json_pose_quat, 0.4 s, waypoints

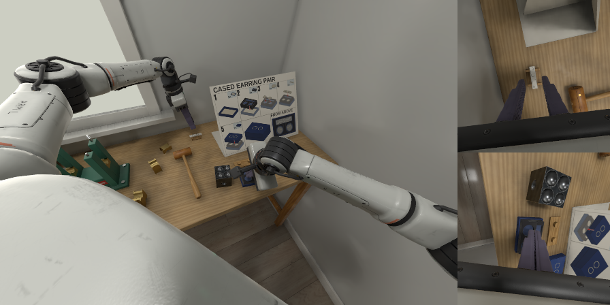R 461 134 62, 33 30 -89, 66 60 45, 0. L 569 487 89, 16 -14 -98, -65 -76 0, 35. Base. Head 30 47. Camera 139 40 527, 59 34 -73, 50 -87 0
{"right": {"position": [0.461, 0.134, 0.062], "rotation": [0.094, 0.392, 0.890, 0.213], "gripper": 0.000}, "left": {"position": [0.569, 0.487, 0.089], "rotation": [0.037, 0.932, -0.348, 0.100], "gripper": 0.035}, "base": [0.000, 0.000, 0.000], "head": [0.519, 0.821]}

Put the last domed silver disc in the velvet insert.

{"right": {"position": [0.461, 0.135, 0.048], "rotation": [0.094, 0.393, 0.890, 0.214]}, "head": [0.517, 0.821]}
